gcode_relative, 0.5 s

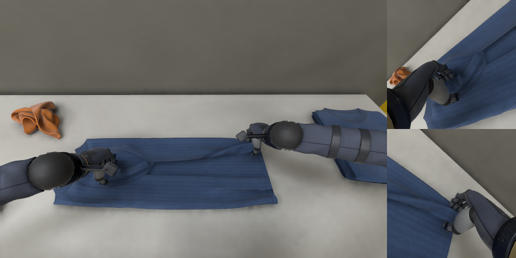R 528 -212 829, 3 0 -100, 100 1 3, 44, tips 15 17 124, 21 77 125, 4 76 125, -13 76 121, -27 78 109. L 410 265 844, -2 0 -100, -100 -1 2, 45, tips 15 -17 124, 21 -77 125, 4 -77 125, -12 -77 122, -28 -78 109. Base. Head 0 48. Camera 129 0 1365, 67 0 -74, 0 -100 0

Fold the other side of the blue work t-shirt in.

T1 G91 G1 X-29.3 Y0.4 Z0.5 A-0.5 B6.6 C0.0 S43.7
T2 G91 G1 X-37.0 Y-5.1 Z0.9 A-0.1 B9.3 C0.1 S44.0
T2 M100 (middle) 1.0 0.5 -0.1
